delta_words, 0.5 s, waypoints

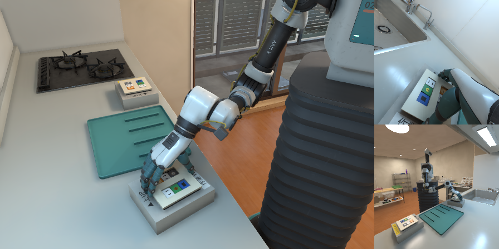R -44 548 521, -1 100 -4, -80 -3 -59, 96, tips 15 -19 120, 21 111 121, 4 111 123, -12 110 120, -28 103 103. Base. Camera 616, 0 57 82, 100 0 0

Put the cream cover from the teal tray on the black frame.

R down 5 away 1 tipaway 0t500499500i500500499m500499500r500499500l500500500
